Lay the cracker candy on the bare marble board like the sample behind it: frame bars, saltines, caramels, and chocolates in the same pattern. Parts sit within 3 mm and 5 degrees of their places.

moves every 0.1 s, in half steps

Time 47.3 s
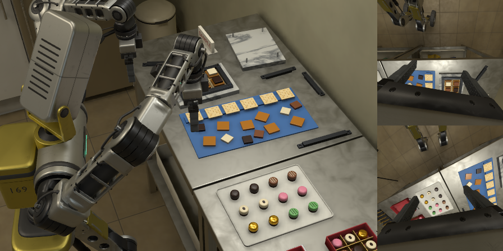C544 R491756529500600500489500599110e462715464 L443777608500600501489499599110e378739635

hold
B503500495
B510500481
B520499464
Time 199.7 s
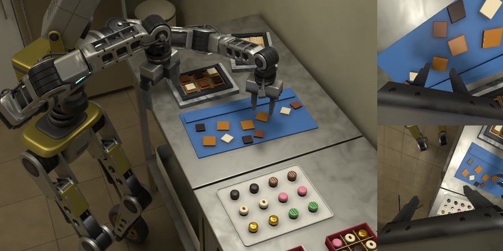C544 R471756549500600500559500580110e406714520 L549823603499600500410499543048e501784655

hold
hold
hold
hold
L500510500500496500500
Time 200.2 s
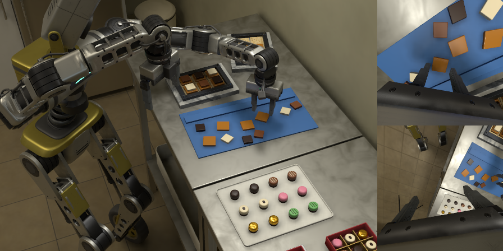C544 R471756549500600500559500580110e406714520 L549824603500600500410500543048e501785654

L501520502500494500500
L501522502
L501520502
L500516500
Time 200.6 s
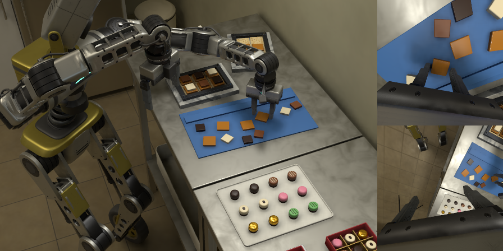C544 R471756549500600500559500580110e406714520 L549828603500600500409500541048e501787655

hold
L500502500
hold
hold
L500500500500500500496
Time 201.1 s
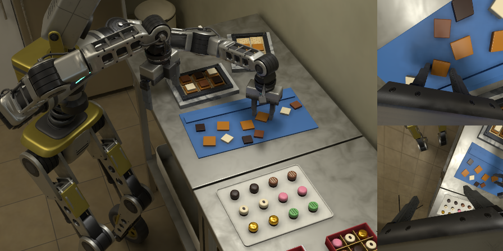C544 R471756549500600500560500580110e406714520 L549829603500600500409500541048e501787655

hold
L500500500500500500496
hold
L500500500500500500496
hold
L500494500
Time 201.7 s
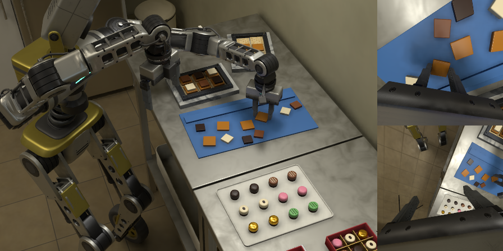C544 R471756549500600500560500580110e406714520 L549829603500600500409500541040e501787655

L500482500
L500466503
L500448506
L497446527500496500500
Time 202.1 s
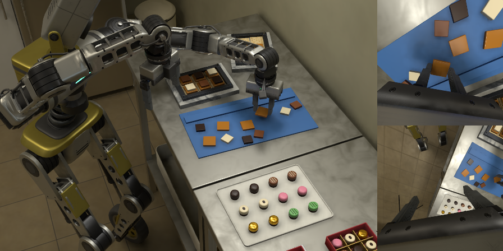C544 R471756549500600500559500580110e406714520 L549822604500600500409500541040e501784655

L494460558500490500500
L491480582500486500500
L490492593500484500500
L491498597500484500500
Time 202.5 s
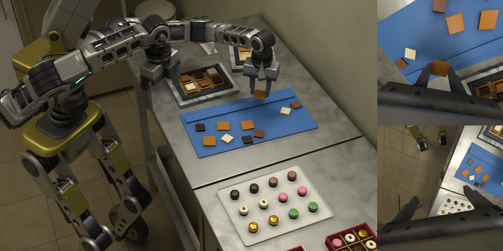C544 R471756549500600500559500580110e406714520 L547816620500600500405500532040e498782668

L490500599500484500500
L490500599500484503500
L491500597500484503500
L491500597500484500500
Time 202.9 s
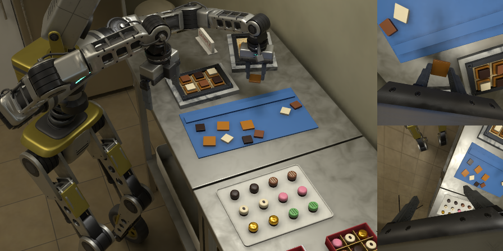C544 R471756549500600500559500580110e406714520 L546816639500600500402500521040e490778684

L490500599502484499500
L490500599500484500500
L491500597500484500500
L491500597500484500500
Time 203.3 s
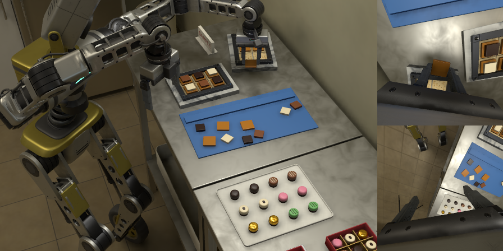C544 R471756549500600500559500580110e406714520 L543816664500600500400500508040e480768697

L490502596500486500500
L491508582500488500500
L493518559500490500500
L497526534501494502500
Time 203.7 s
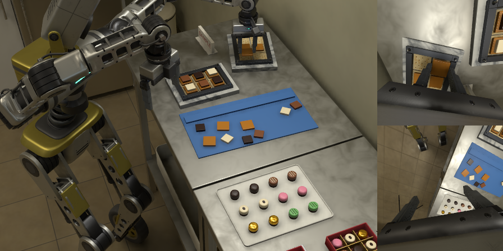C544 R471756549500600500560500580110e406714520 L542818681500600499400500498040e473759702

L499526514
L498522501
L499514498
L500508500
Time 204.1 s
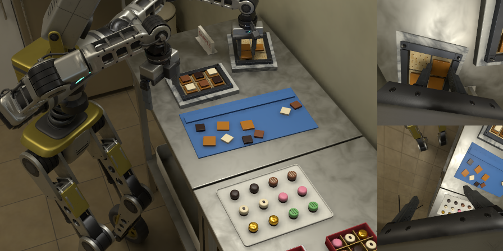C544 R471756549500600500560500580110e406714520 L541823683499600500400499497040e473759702

L502506499
L502504499
hold
hold
hold
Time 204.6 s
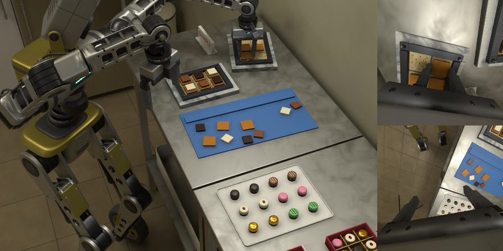C544 R471756549500600500559500580110e406714520 L542824683499600500400499497040e473760702

L500500500499500498510
L500500500499500498504
hold
hold
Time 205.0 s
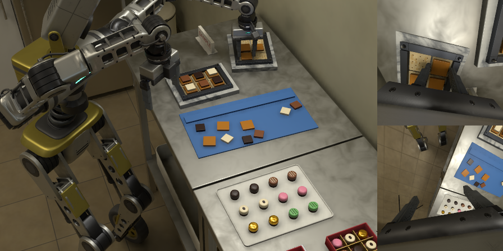C544 R471756549500600500559500580110e406714520 L542824683500600500400500497044e473759702

L500494500
L498482501e500508503
L498474489500506500500e498506501
L499472462500516500500
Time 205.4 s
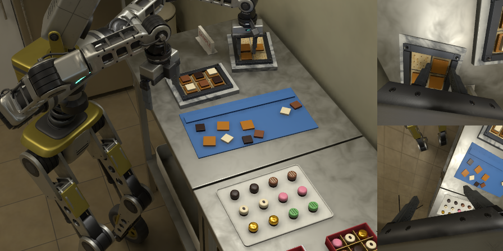C544 R471756549500600500559500580110e406714520 L541820681500600500400500501044e472760702

L497478442501526502500
L495488427500532500500
L496498422500536500500
L495500420500536500500
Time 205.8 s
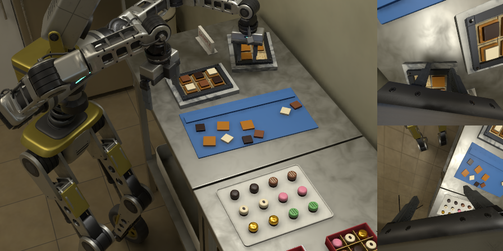C544 R471756549500600500560500580110e406714520 L540817665500600500403500526044e476764700

L495500420500536500500
L495500420500536500500
L495500417500536500500
L495502417500536500500
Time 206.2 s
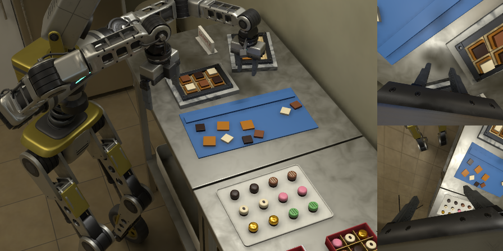C544 R471756549500600500559500580110e406714520 L539817647500600500414500551044e483772693

L496500419500536500500
L495500420500538500500
L495500420500538500500
L495500420500536500500
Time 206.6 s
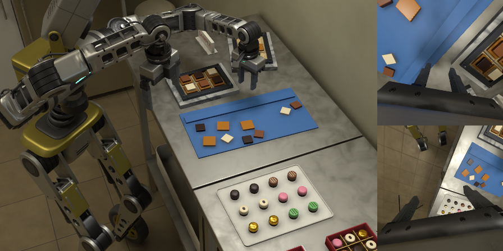C544 R471756549500600500559500580110e406714520 L538817629500600500432500573044e491780682

L495500420498536501500e528516447
L495502420497536500500
L495500420499536498500e525506444
L495500420500536500500e526498441
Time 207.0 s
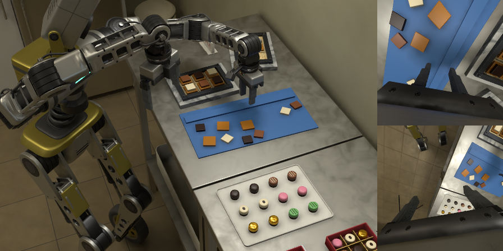C544 R471756549500600500560500580110e406714520 L537817611500600500455500589044e497783670

L496502419500536500500e523496441
L495504420500536500500
L496514434500530500500
L497532457499520498500
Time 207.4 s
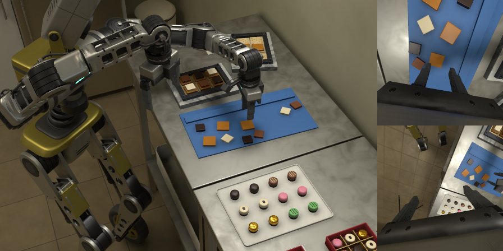C544 R471756549500600500559500580110e406714520 L536819596500600500476499597044e501783657

L499534477499510498500
L501520492
L500506497
hold
hold
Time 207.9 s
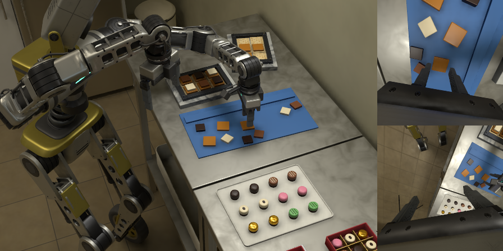C544 R471756549500600500559500580110e406714520 L536824593500600500481500598044e501785655

L500500500
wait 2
L500510500500500500504
L500518500
L500522500
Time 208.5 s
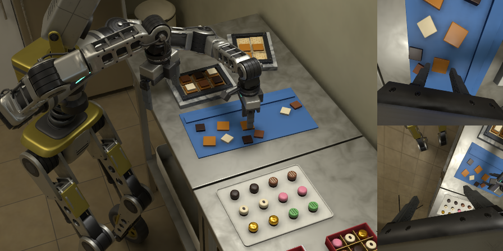C544 R471756549500600500559500580110e406714520 L536826593500600500481500598048e501786655

L500520500
L500516500
L500508500
L500504500
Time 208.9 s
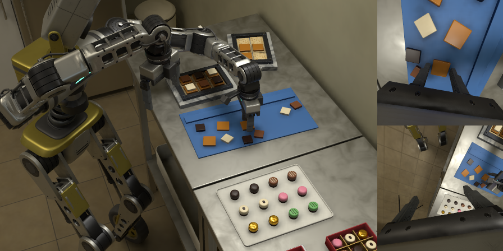C544 R471756549500600500560500580110e406714520 L536829593500600500481500598048e500787655

hold
hold
hold
L500498500500500500496
hold
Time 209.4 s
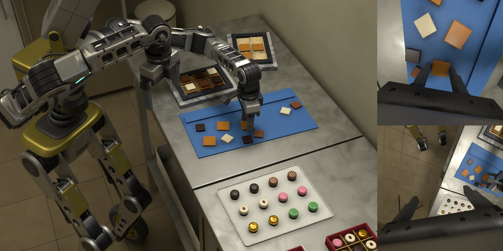C544 R471756549500600500559500580110e406714520 L536829593500600500481500598044e500787655

L500500500
L500500500500500500496
hold
L500500500500500500496
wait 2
L500494500
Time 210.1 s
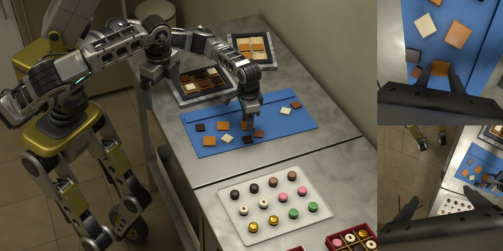C544 R471756549500600500559500580110e406714520 L536829593500600500481500598040e500787655

L500482500
L500466503
L501448507
L505446527
